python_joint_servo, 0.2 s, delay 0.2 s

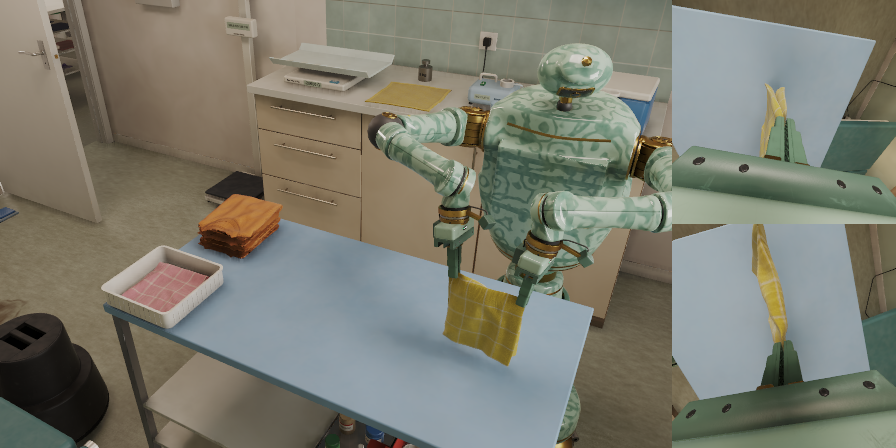R joints 113 30 -99 92 -110 88 -49, 556 -102 215, 19 15 -97, 98 -10 18, 3. L joints 106 18 -91 78 -118 100 112, 579 57 212, 15 -11 -98, 98 -11 16, 2. Torso joints 301. Base. Camera 1611 196 1001, -74 -42 -52, -49 87 -2
right.servo_j([1.966, 0.523, -1.732, 1.612, -1.914, 1.542, -0.850])
right.gripper.move(0.003)
left.servo_j([1.850, 0.323, -1.586, 1.358, -2.065, 1.743, 1.954])
left.gripper.move(0.002)
torso.move(0.301)
base.move(0.000, 0.000, 0.000)

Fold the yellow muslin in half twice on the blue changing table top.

right.servo_j([1.955, 0.497, -1.743, 1.527, -1.890, 1.526, -1.019])
right.gripper.move(0.000)
left.servo_j([1.838, 0.341, -1.577, 1.408, -2.104, 1.737, 2.102])
left.gripper.move(0.000)
